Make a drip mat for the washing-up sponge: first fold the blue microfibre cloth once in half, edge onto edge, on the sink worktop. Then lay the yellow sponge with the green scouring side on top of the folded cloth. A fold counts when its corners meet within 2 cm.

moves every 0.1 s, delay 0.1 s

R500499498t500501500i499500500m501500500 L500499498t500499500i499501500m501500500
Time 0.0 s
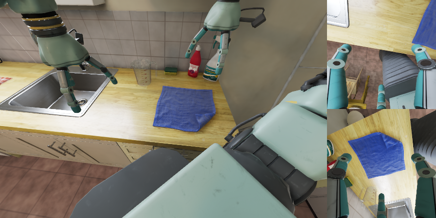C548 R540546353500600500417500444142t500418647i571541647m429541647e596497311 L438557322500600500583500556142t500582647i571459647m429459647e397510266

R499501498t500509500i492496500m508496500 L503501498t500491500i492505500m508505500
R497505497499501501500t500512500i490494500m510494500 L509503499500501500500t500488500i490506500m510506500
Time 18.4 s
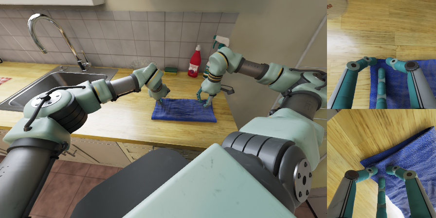C548 R557611362500600500410500457023t500481646i517510646m483510647e613558321 L494609371513587548588467534023t500520646i517490647m484492646e433555296

R511499498
R510499498 Lm498497501
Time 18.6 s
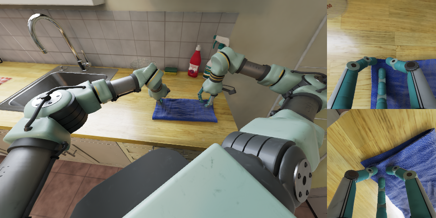C548 R558611362500600500410500457024t500481646i517511646m482511647e614559320 L494609371513587548588467534023t500520646i517490647m483492646e433555296

R508499498 L499497499m498496501
R504498498t500498501i501499501 L499495499
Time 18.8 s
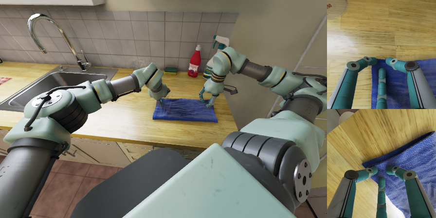C548 R559611362500600500410500457024t500481646i517511646m482511647e614560319 L494609371513587548588467534023t500520646i517490647m483492646e433555296

R502493498 L499491499m499495501
R501488498i502499501 L500486498
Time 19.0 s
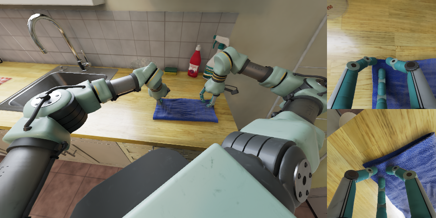C548 R560610362500600500410500457024t500480646i517510647m482510647e615561318 L494608371513587548588467535024t500520646i517490647m482490646e433554296

R500481498m501499500 L500480498
R500475499i500500499 L500475498m500501500
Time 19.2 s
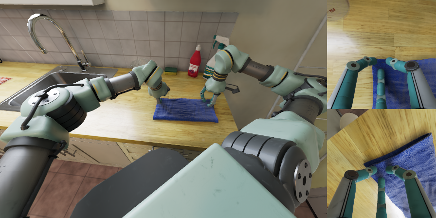C548 R560607362500600500410500457025t500479647i518509647m483510647e614560318 L494605371513587548588468535025t500520646i517490647m482488647e433552296

R500475499t500501500 L500475498m501502500e503491500
R500479499 L500479498e505492501
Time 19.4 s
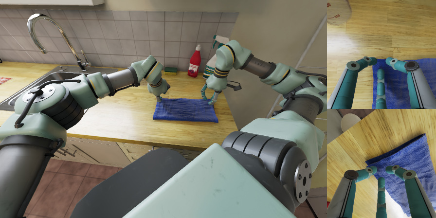C548 R560603362500600500410500457024t500479647i518509647m483509647e614559319 L494600371513587548588467534025t500520646i517490647m482489647e433549296

R499487498m500501500 L500487498
Lm500501500
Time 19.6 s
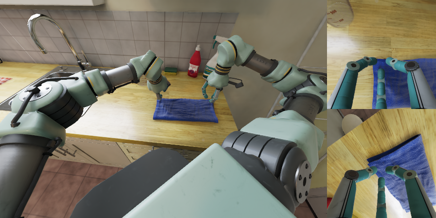C548 R560600362500600500410500457023t500480647i517510646m483510647e614558320 L494598371513587548588468535024t500520646i517490647m483489647e433548296

R500497498
hold
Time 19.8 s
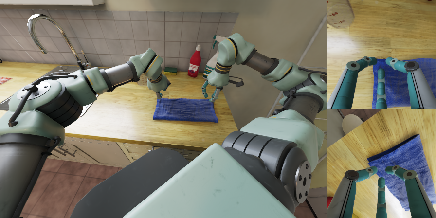C548 R560600362500600500410500457024t500480647i517510646m483510647e614558320 L494597371513587548588467534024t500520646i517490647m483490647e433548295

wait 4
R501498498
hold
